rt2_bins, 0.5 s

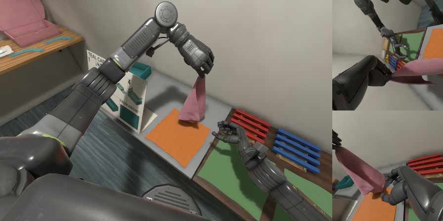R 397 -126 941, 38 83 -41, 91 -42 0, 39, tips 15 20 124, 21 74 125, 4 74 125, -13 74 121, -28 76 109. L 513 -12 1123, 35 -46 -82, 75 66 -5, 0, tips 17 -44 124, 22 -54 127, 2 -47 124, -13 -47 122, -28 -49 109. Base. Head 14 52. Camera 67 17 1443, 59 15 -79, 24 -97 0

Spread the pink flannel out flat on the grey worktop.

0 128 128 128 128 128 128 150 128 128 128 128 128 128 128 128 128 128 128 128 128 128 128 128 128 128 128 128 128 255 128 128 128 128 128 128 128 128 128 128 128 128 128 128 128 128 128 128 128 128
